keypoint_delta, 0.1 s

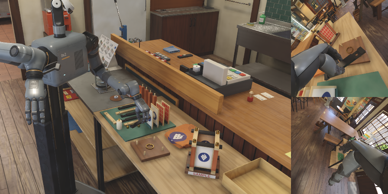R -395 594 1034, 0 100 0, 17 0 -99, 96, tips 17 -13 122, 29 106 123, 6 107 125, -18 107 121. L -7 1001 1678, -1 100 0, -72 -1 69, 19, tips 17 -28 124, 25 -65 125, 6 -64 125, -13 -42 56. Base. Camera 1149, 1 45 89, 100 -2 0

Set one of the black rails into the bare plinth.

R500500500 L509500481510500487494500514t501488497i500504498m500505498r500500500 B500500500
